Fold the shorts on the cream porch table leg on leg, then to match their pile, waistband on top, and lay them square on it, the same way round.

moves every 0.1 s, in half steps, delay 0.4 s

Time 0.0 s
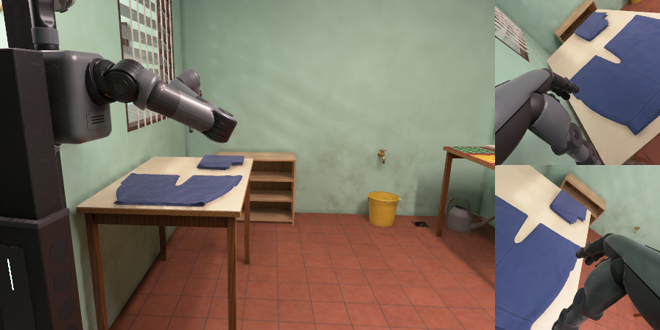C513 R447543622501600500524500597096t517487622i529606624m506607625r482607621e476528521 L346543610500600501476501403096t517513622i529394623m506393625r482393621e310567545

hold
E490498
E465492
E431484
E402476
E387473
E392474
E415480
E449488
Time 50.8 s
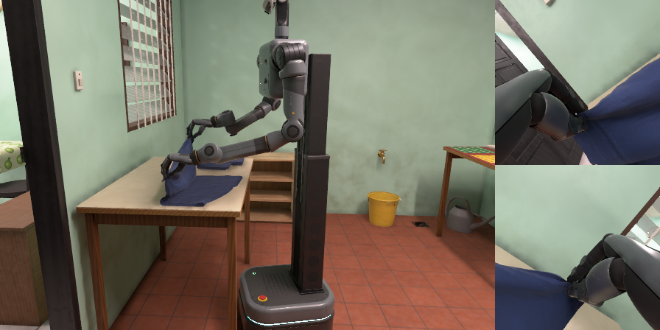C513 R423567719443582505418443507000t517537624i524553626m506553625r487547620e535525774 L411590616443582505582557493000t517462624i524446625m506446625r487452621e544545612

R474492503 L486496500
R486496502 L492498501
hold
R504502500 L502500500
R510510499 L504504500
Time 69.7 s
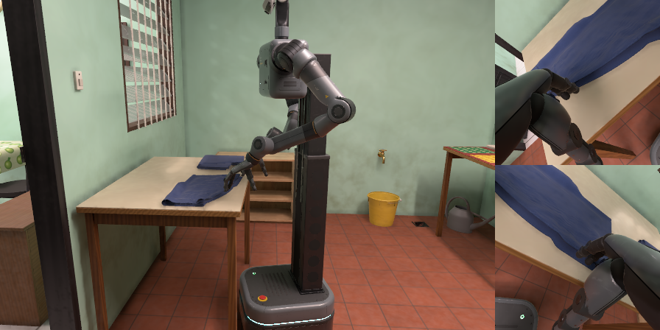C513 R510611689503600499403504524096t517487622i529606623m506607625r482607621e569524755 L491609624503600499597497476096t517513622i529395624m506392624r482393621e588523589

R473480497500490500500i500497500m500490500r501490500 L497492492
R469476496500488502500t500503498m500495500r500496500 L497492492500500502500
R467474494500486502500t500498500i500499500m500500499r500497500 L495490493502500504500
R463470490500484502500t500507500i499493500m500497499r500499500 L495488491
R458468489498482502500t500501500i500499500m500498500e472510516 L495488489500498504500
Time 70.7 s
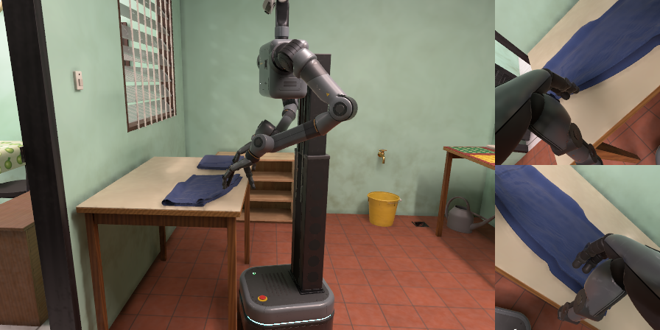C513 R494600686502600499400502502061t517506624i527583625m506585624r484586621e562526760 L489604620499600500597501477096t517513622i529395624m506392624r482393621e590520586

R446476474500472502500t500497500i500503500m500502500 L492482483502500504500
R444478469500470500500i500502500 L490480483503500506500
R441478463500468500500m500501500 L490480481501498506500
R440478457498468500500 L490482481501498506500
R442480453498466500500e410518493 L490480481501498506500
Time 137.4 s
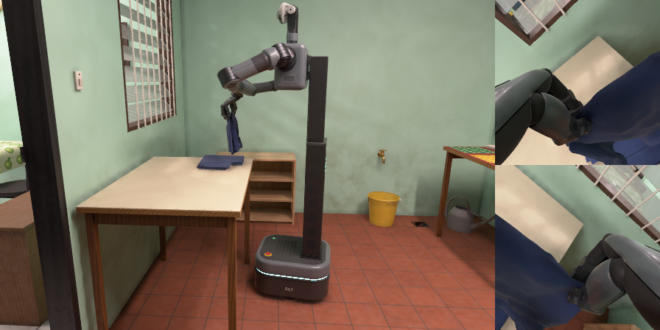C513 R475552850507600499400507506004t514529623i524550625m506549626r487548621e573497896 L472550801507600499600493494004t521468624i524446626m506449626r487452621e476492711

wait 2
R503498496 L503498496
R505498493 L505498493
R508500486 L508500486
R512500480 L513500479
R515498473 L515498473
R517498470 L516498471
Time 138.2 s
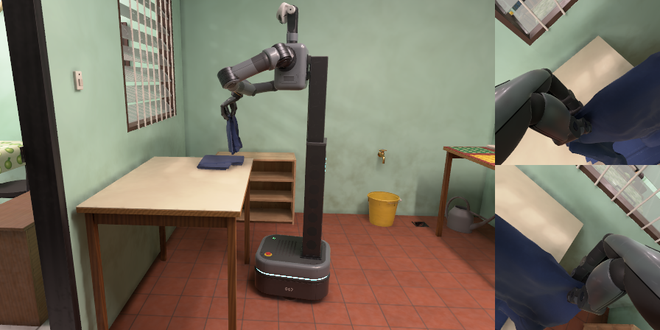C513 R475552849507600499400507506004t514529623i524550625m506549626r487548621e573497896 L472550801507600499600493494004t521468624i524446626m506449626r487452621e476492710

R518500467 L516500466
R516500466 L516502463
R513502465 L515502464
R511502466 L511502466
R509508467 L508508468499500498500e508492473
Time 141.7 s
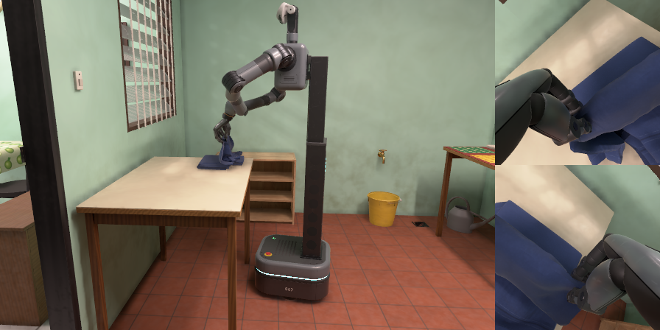C513 R464587832521598498402521506003t514529623i524550625m506549626r487548621e553517878 L461585784521598498598479494004t521468624i524446626m506449626r487452621e482497699

R474528503500500496500 L474528503500500496500
R476526502500500496500 L476526502500500496500
R476522502501500497500 L476524502500500496500
R479520503501500497500 L479520503
R480518502501500497500 L480518502501500497500
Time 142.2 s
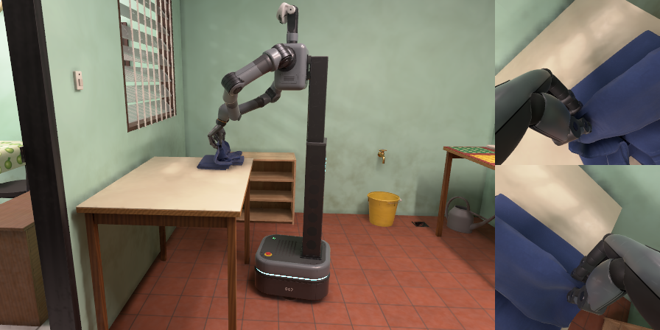C513 R457595832526597498403526505003t514529623i524549625m506549626r487548621e545519872 L454593784525597498597475494004t521468624i524446626m506449626r487452621e482500704

R485516502501500497500 L484516500
R487514501 L486514499501500497500
R488512502499502498500 L489512501
R489508501 L491508500499500498500
R494504501499500498500 L494506501
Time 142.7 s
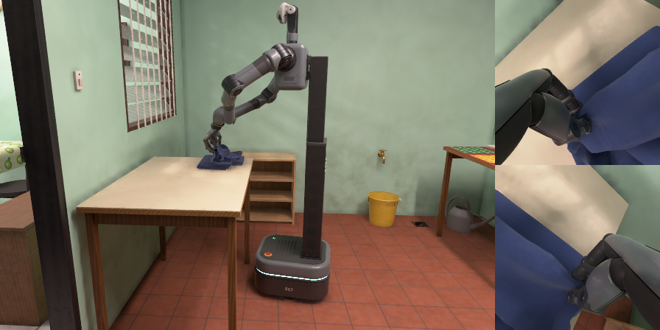C513 R451601833529596498405529505003t514529623i524549625m506549626r487548621e538519867 L447599784529596498596471495004t521468624i524446626m506449626r487452621e482502708

R497504499
L500502500
hold
hold
hold
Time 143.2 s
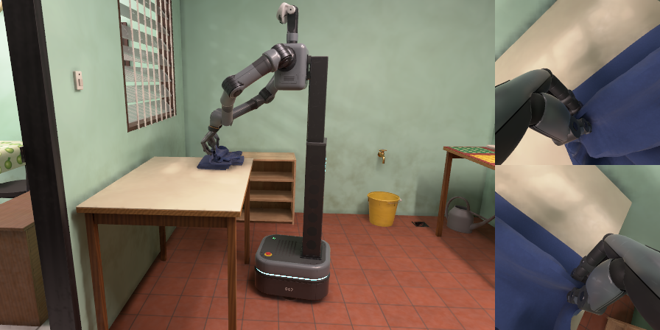C513 R448604833531595497405531505003t514529623i524549625m506549626r487548621e535519865 L445601785530595498595470495004t521468624i524446626m506449626r487452621e482503710

hold
hold
R501500502
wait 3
R501498502 L502498499
R503494501 L503494498
R507490501501500502500 L506490499
R512486500 L511484499501500502500
R515480498501500502500 L515480498e497488486
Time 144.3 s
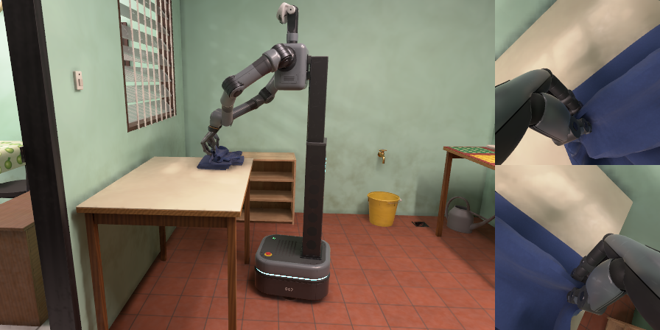C513 R448604833531595498405531505003t514529623i524549625m506549626r487548621e536519865 L445601785530595498595470495004t521468624i524446626m506449626r487452621e482503710

R518474499500500504500 L518476499500500504500e496486484
R522470499500500504500 L520470498500500504500e497486481
R524468498500500504500 L524466498500502504500
R526462497500500504500 L526462497500502504500
R530460497500502504500 L530460497500500504500
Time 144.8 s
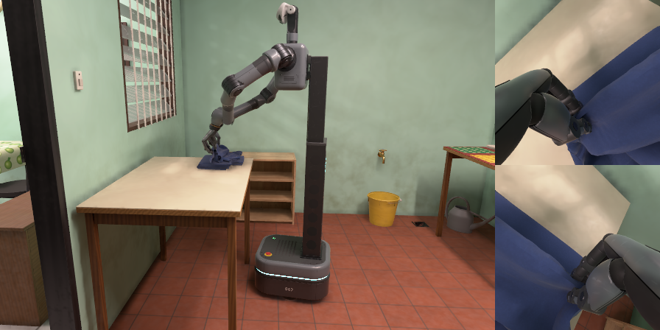C513 R451600833529596498404529505003t514529623i524549625m506549626r487548621e540519868 L448598784529596498596471495004t521468624i524446626m506449626r487452621e482500707

R533456498501500506500 L532456496500500504500
R533454498501500506500e531486531 L532452496500500504500
R533450498500500504500 L533448498499500507500
R533446498498500505500 L533448498499500507500e497480483
R535444497499500507500 L534446495501500506500e497478483
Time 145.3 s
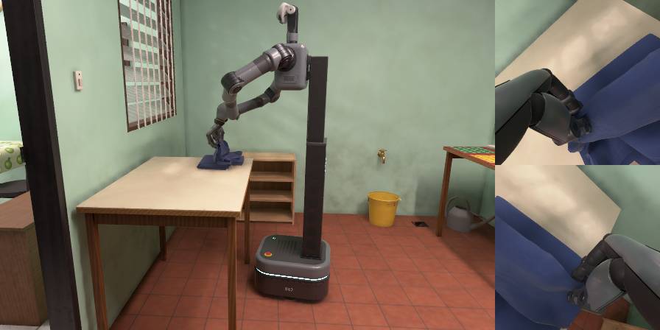C513 R458590832524597499403524506003t514529623i524549625m506549626r487548621e548518875 L455588784524597498597476494004t521468624i524446626m506449626r487452621e482497700

R535444497501500506500 L534444495501500506500e499480482
R535444497501500506500 L534444495498500505500e498484485
R537446496500500504500 L535444497498500505500e498484488
R537448496500500504500 L537446496500502504500e500486488
R537450496500500504500 L538450495500502504500e501488490
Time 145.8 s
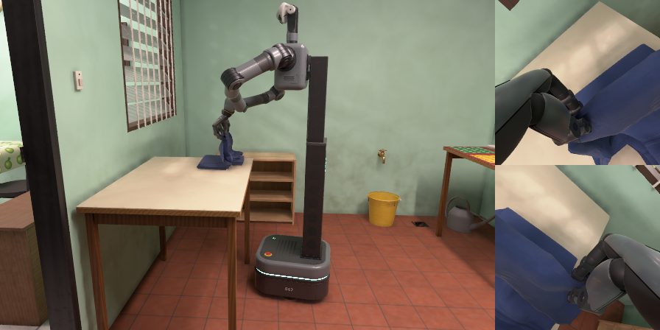C513 R467574831516599499402516506003t514529623i524550625m506549626r487548621e557514883 L464572783516599499599484494004t521468624i524446626m506449626r487452621e482492695

R540452494 L540454494499500503500e501492493
R541454496501500502500 L541456496499500503500e498492497
R540462494499500503500 L540460494e500494496
R540470494 L540468494e501498497
R540482494 L540482494500500500500e502504499
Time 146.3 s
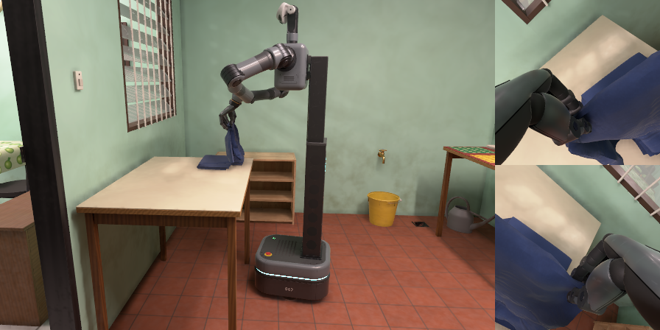C513 R476562830512599499401512505004t514529623i524550625m506549626r487548621e565509888 L473559781512599499599488494004t521468624i524446626m506449626r487452621e482489692

R537494493 L537496493e503508501
R534502495 L533504493e502508503
R529506495 L531506494
R525508495 L526508497
R520508496 L521508497
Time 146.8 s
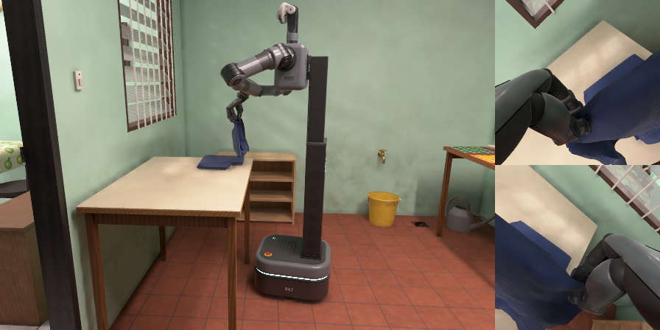C513 R488554828510599499401510505004t514529623i524550625m506550626r487548621e573506891 L485552780510599499599490494004t521468624i524446626m506449626r487452621e482489691

R514506497 L514506497
R509504500 L508504498
L503502498
R500500500
hold
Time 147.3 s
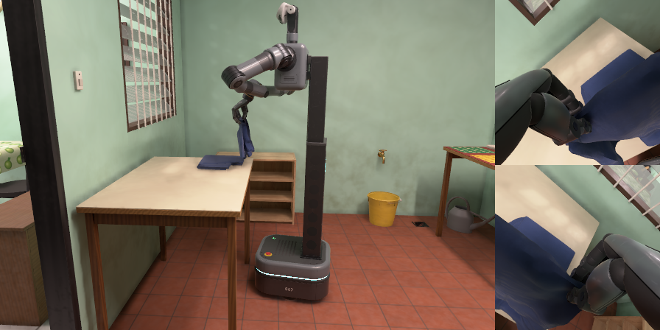C513 R494556827510599499401511505004t514529623i524550625m506550626r487548621e577506891 L491554779510599499599490494004t521468624i524446626m506449626r487452621e483492692

R500500500 L500498500
hold
hold
hold
hold
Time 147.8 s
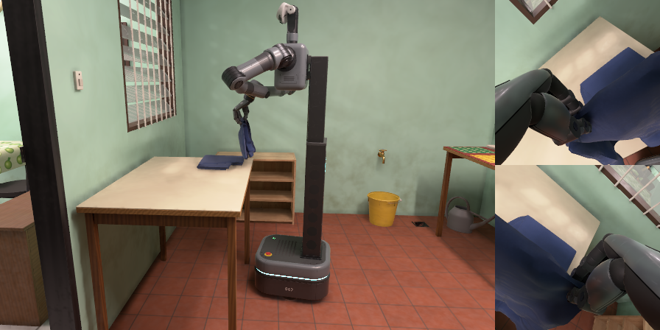C513 R495556827511599499401511505004t514529623i524550625m506550626r487548621e578506891 L492554778510599499599490494004t521468624i524446626m506449626r487452621e483492692

hold
hold
hold
hold
hold
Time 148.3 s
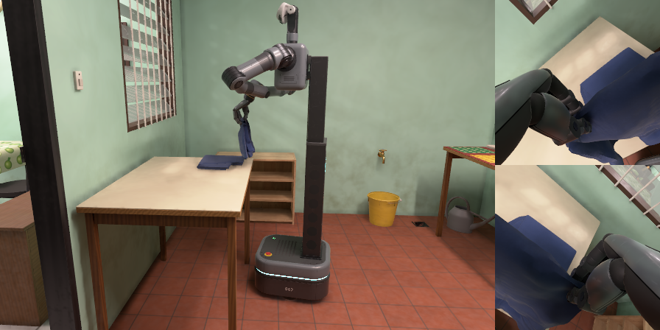C513 R495556827511599499401511505004t514529623i524550625m506550626r487548621e578506891 L492554778510599499599490494004t521468624i524446626m506449626r487452621e483492692

hold
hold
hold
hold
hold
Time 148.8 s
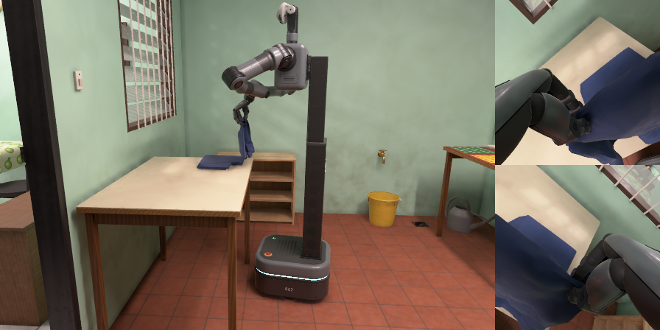C513 R495556827511599499401511505004t514529623i524550625m506550626r487548621e578506891 L492554778510599499599490494004t521468624i524446626m506449626r487452621e483492692

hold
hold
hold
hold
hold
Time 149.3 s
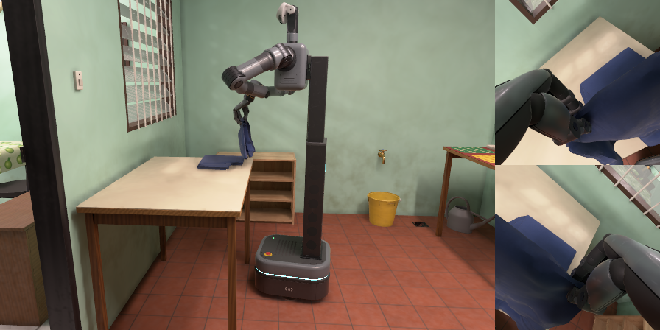C513 R495556827511599499401511505004t514529623i524550625m506550626r487548621e578506891 L492554778510599499599490494004t521468624i524446626m506449626r487452621e483492692

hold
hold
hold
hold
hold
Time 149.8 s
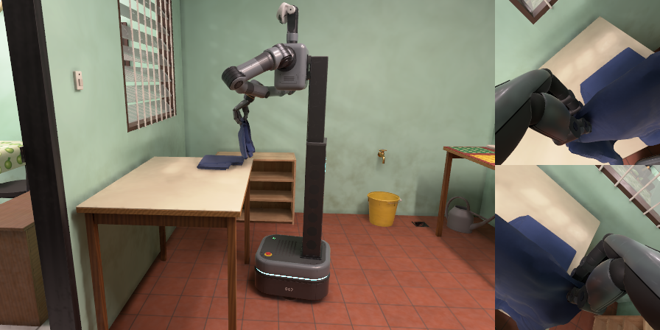C513 R495556827511599499401511505004t514529623i524550625m506550626r487548621e578506891 L492554778510599499599490494004t521468624i524446626m506449626r487452621e483492692

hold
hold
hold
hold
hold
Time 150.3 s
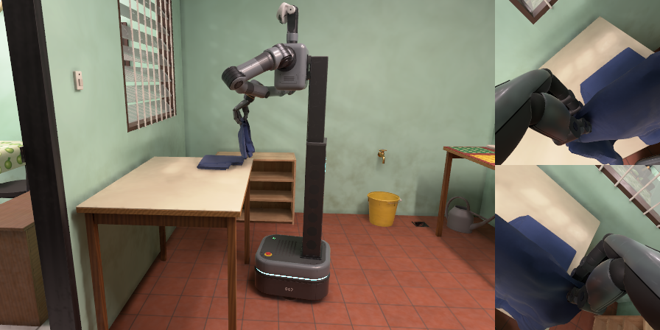C513 R495556827511599499401511505004t514529623i524550625m506550626r487548621e578506891 L492554778510599499599490494004t521468624i524446626m506449626r487452621e483492692

R500500500 L500500500
R500502500 L501502497
R501506497 L501506497
R500508496 L500508496
R500512496 L500512496
R500514496 L499516494
R500518496 L499518494
R497520495501502497500 L496520493499500498500
R494522494 L496522493
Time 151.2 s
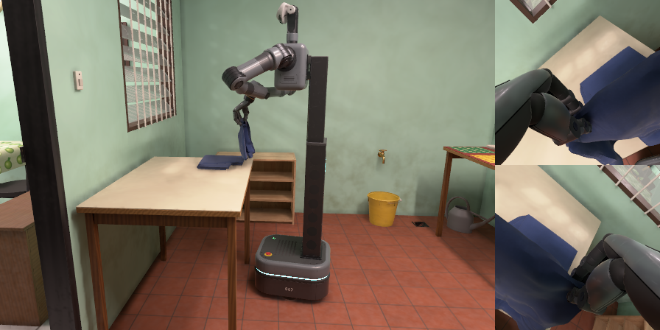C513 R494558826511599499401511505004t514529623i524550625m506550626r487548621e578507890 L492556778510599499599490494004t521468624i524446626m506449626r487452621e484493691

R494524494 L496524493
R494526494 L494528494
R491528496499500498500 L493528495501500497500e503500496
R486530496 L488530495e501498497
R484532495 L482532496e501500497
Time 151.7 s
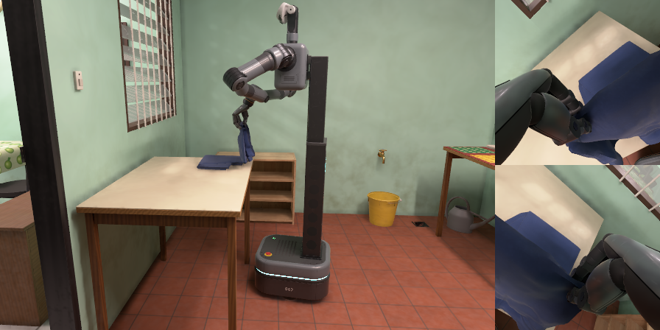C513 R493564825512599499401512506004t514529623i524550625m506550626r487548621e577510888 L491562776511599499599489494004t521468624i524446626m506449626r487452621e485494690

R478532498501500497500 L477532496e502502499
R474530498 L474532498501500497500
R471530502 L473530501
R471528505499500498500 L470526503501500497500
R467524507 L467524507498502497500
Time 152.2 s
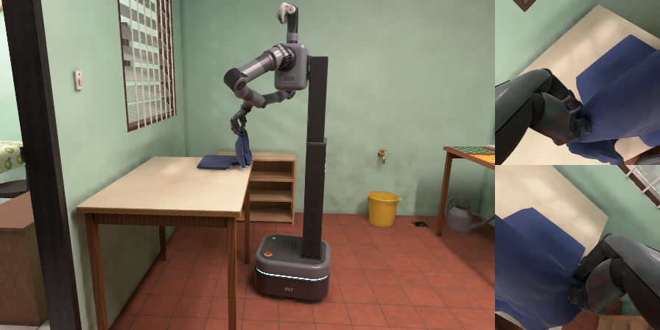C513 R489574824514599499401514506004t514529623i524550625m506550626r487548621e573514884 L486571775513599499599487495004t521468624i524446626m506449626r487452621e486495689

R463522511501500497500 L462522510498502497500
R459522513500500496500 L460522511501500497500e492498514
R458522512500500496500 L458522512501500497500e490496515
R458522512500500496500 L458522512500500496500
R460522511 L459522509500500496500
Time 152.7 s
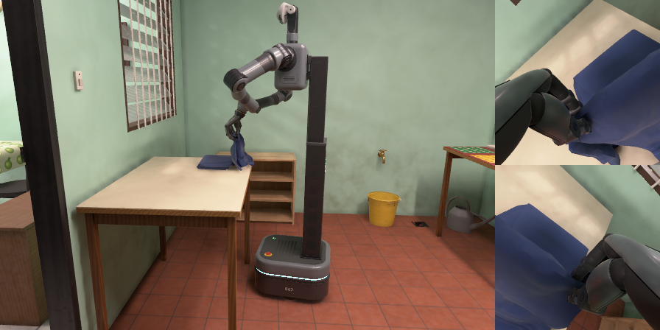C513 R481580825516599499401516506004t514529623i524550625m506549626r487548621e567517882 L478578777516599498599484494004t521468624i524446626m506449626r487452621e485495691

R461524508501500497500 L463524507500500496500
R464526506500500496500 L464526506500500496500
R464526506500500496500e464500488 L464526506502500495500
R465526508500500496500 L466526505502500495500
R466526505500500496500 L466526505500500496500
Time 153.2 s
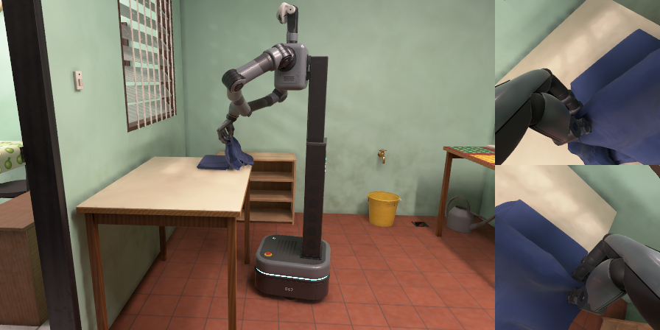C513 R470587828520598499402520506004t514529623i524550625m506549626r487548621e558519878 L467584779520598498598480494004t521468624i524446626m506449626r487452621e483496696

R468524504500500496500 L468526504500500496500e493502520
R470522503500500496500 L470524503
R472522504500500496500 L470522503501500497500
R472522504 L471520502500500496500
R471518502501500497500 L473520501500500496500
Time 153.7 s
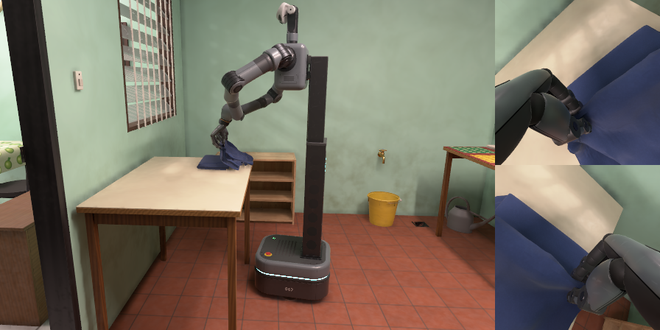C513 R460595830525597498403525505004t514529623i524549625m506549626r487548621e548519874 L457592781525597498597475495004t521468624i524446626m506449626r487452621e482497700

R476518502 L476518502
R476516502501500497500 L478516501501500497500
R480514502 L482514501
R480512502499500498500 L482514501499500498500
R485512502 L484512500
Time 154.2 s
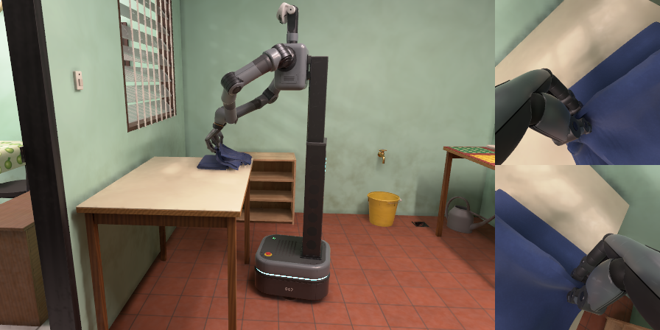C513 R453601830528596499404528505004t514529623i524549625m506549626r487548621e541520868 L450598782528596498596472495004t521468624i524446626m506449626r487452621e481499705

R488510502499502498500 L487510501
R489506501 L488508500502500499500
R491504500502500499500 L491506500501500497500
R494504501 L494504501
R496502500
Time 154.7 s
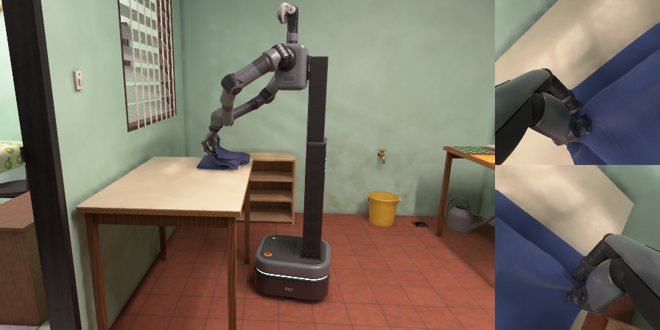C513 R449604831530595498405530506004t514529623i524549625m506549626r487548621e536520864 L446601782530595498595470495004t521468624i524446626m506449626r487452621e481500708

hold
L499500498
R500500500
hold
hold
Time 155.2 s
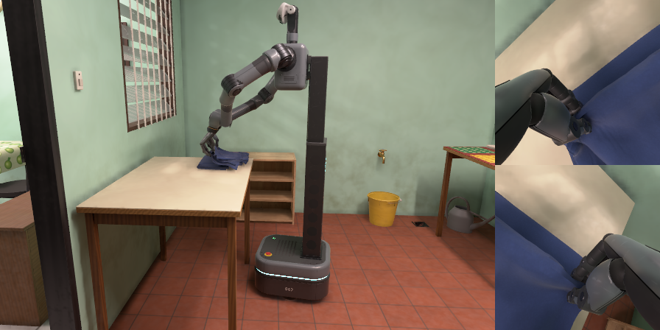C513 R447605831531595498405531506004t514529623i524549625m506549626r487548621e534519863 L444602782531595498595469495004t521468624i524446626m506449626r487452621e481501709

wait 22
R498500501 L498500501
R496500500 L496502500
R491502500499500498500 L493502499
R488504502 L488504500
R485506502 L485506502501500497500
R484508500499500498500 L482508501
R481508499 L481508499e495498516
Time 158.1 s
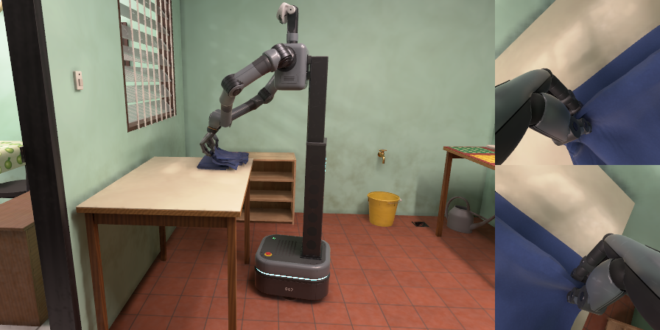C513 R447605831531595498405531505004t514529623i524549625m506549626r487548621e533519862 L444603782531595498595469495004t521468624i524446626m506449626r487452621e481501710

R480508502501500497500 L479508500499500498500
R480510502 L479508500
R480508502 L482508501501500497500
R484506500 L486506499
R487504501 L488504500
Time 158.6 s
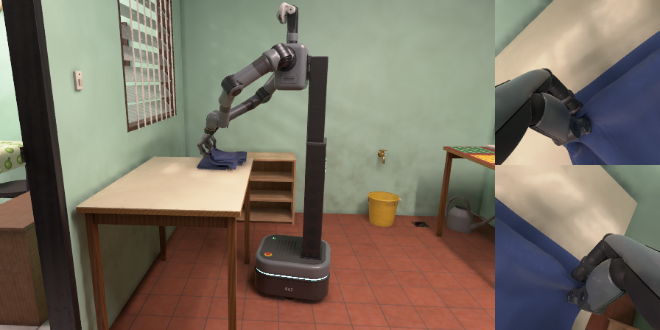C513 R442607831533594498406533505003t514529623i524549625m506549626r487548621e528518857 L439605782532595498595468495004t521468624i524446626m506449626r487452621e481501714

R491504500 L491504500
R496502500501500497500
L497502499
R498500501500500500500
hold
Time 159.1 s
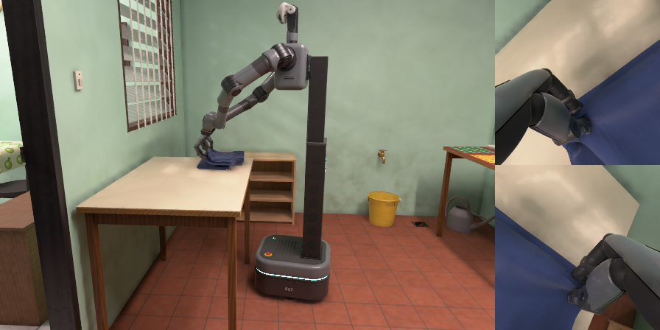C513 R438609831533594498406533505003t514529623i524549625m506549626r487548621e524517852 L435606783533594498594467495004t521468624i524446626m506449626r487452621e481502717

L500498500
Rt508539483 L500498500499500498500t502460481
Rt507534487i499484492m500493495r500500499 Lt500466486i498519492m500509494r500495501
Rt504510498i501507501m500514501r499515502 Lt497491497i500496500m500488500r498481502
Rt503484501i503532502m500528501r497534502 L499500498t496518500i503472500m500471501r497463502
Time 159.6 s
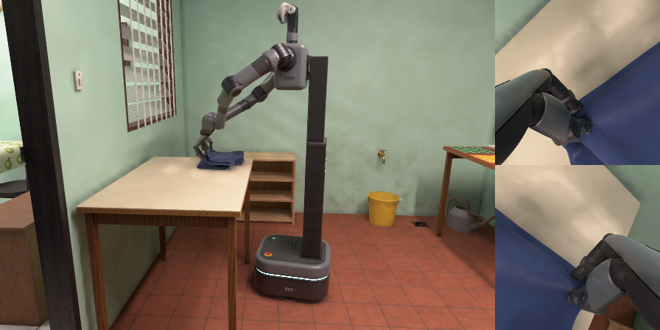C513 R438609831534594498406534505003t514529623i524549625m506549626r487548621e523517851 L435607783533594498594467495004t521468624i524446626m506449626r487452621e481502717

Rt503473501i503536500m500535499r497536500 L499500498501500502500t497528499i503467499m500466498r497464499
R497498499501500502500t502468500i503533497m500529497 L497500499t498533499i503469497m500471497r498476498
Rt500483499i502516497m500516497r499512498 Lt500519499i502484498m500485498
R499498498499500503500t500495499i501505499r500505499 Lt500506499i500495499m500495499r500497499
Rt499501500m500501500 L498498501499500503500t500499500i500501500
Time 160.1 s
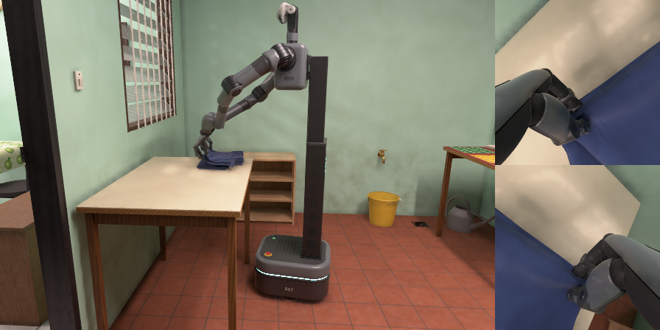C513 R438609831534594498406534505024t516526624i525566627m506568627r485569623e523517851 L435607782534594498594466495024t518473624i525433627m506431627r485428624e481502717

R497500502 L497498502t500498500m500501500
R494498501499500503500t500501500 L494498501500500504500
R490496499501500506500 L491498500500500504500
R488498500501500506500 L490498499500500504500
R488496500501500506500 L489496501501500506500
